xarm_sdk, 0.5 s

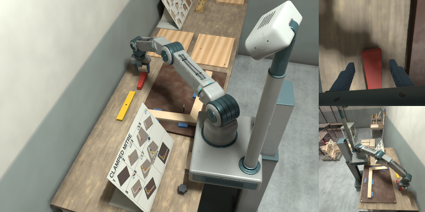R 560 -519 59, -1 -11 -99, -100 1 1, 64. Base. Camera 95 906 1346, 17 -65 -74, -98 -20 -5
arm.set_servo_cartesian([560.1, -518.6, 59.4, 179.5, -6.4, -90.7])
arm.set_gripper_position(496)
base.move(0.0, 0.0, 0.0)

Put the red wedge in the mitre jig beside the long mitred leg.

arm.set_servo_cartesian([558.5, -518.0, 40.8, 179.6, -6.5, -90.2])
base.move(0.1, 0.0, 0.0)
